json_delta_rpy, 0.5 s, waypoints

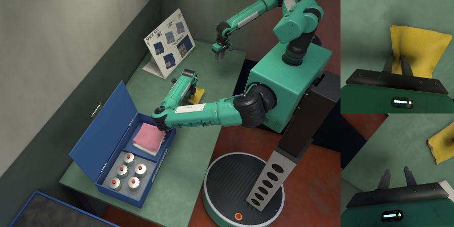R 510 -242 1020, 0 1 -100, 18 98 0, 38. L 525 36 863, 1 -6 -100, 22 -97 6, 22. Base. Camera -140 946 2135, 42 -46 -78, -75 -66 -1

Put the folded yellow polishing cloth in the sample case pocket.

{"right": {"position": {"x": 0.5, "y": -0.3, "z": -0.1}}, "left": {"position": {"x": 0.7, "y": -6.0, "z": -3.8}, "rotation": {"roll": -0.8, "pitch": -0.3, "yaw": 0.1}, "grip": 0.11}}
